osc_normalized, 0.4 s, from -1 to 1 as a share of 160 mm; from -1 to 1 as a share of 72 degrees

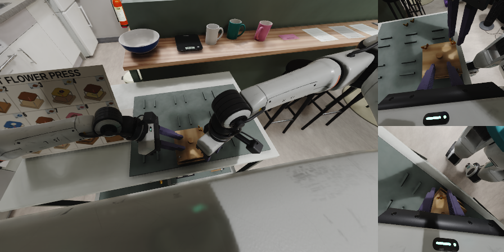R 287 -125 78, 1 0 -100, -50 86 0, 38. L 354 -17 76, 0 -67 -75, -100 -1 0, 38. Base. Head -10 57. Camera 136 -13 533, 53 -10 -84, -18 -98 0

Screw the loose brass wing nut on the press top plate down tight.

[0.220, 0.043, 0.002, 0.000, 0.000, 0.000, 0.41, 0.000, 0.000, 0.000, 0.000, 0.000, 0.000, 0.40, 0.000, 0.000, 0.000, 0.000, 0.000]
